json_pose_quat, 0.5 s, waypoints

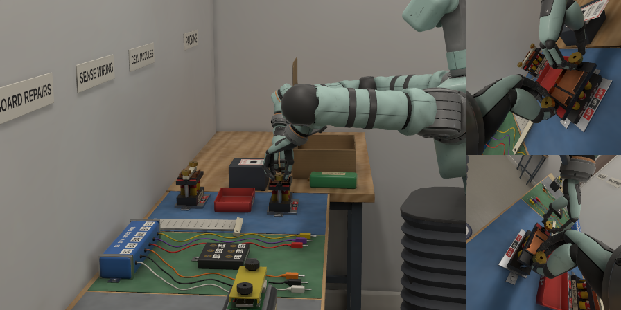R 544 -14 102, 0 -1 -100, -5 100 -1, 19, tips 13 25 104, 20 56 105, 5 56 105. L 515 90 104, -1 -1 -100, -100 4 1, 18, tips 15 -25 104, 21 -55 105, 5 -55 105. Base. Camera -158 1971 588, 39 -90 -21, -92 -39 -2
{"right": {"position": [0.544, -0.014, 0.102], "rotation": [0.002, 0.027, -1.000, 0.005], "gripper": 0.019, "thumb": [0.013, 0.025, 0.104], "index": [0.020, 0.056, 0.105], "middle": [0.005, 0.056, 0.105]}, "left": {"position": [0.515, 0.090, 0.104], "rotation": [0.006, 0.691, -0.723, 0.001], "gripper": 0.018, "thumb": [0.015, -0.025, 0.104], "index": [0.021, -0.055, 0.105], "middle": [0.005, -0.055, 0.105]}, "base": [0.000, 0.000, 0.000]}

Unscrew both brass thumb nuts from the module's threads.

{"right": {"position": [0.545, -0.014, 0.103], "rotation": [0.000, 0.030, -1.000, 0.002], "gripper": 0.024, "thumb": [0.013, 0.023, 0.104], "index": [0.021, 0.060, 0.105], "middle": [0.005, 0.060, 0.105]}, "left": {"position": [0.516, 0.088, 0.103], "rotation": [0.003, 0.695, -0.719, 0.001], "gripper": 0.022, "thumb": [0.010, -0.023, 0.103], "index": [0.021, -0.058, 0.105], "middle": [0.005, -0.060, 0.105]}}
